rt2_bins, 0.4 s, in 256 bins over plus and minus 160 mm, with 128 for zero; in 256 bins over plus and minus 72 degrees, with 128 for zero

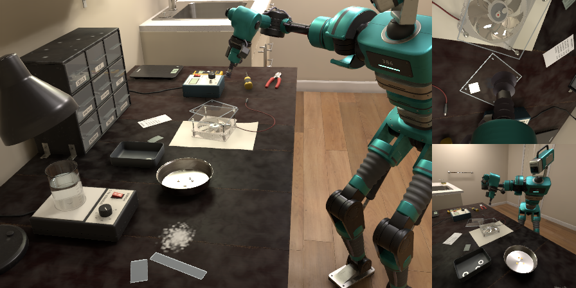R 417 -377 175, 36 -15 -92, 90 -22 38, 40. Camera 1144 659 625, -47 -74 -48, -82 56 -5

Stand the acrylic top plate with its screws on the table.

0 132 130 127 127 127 128 0
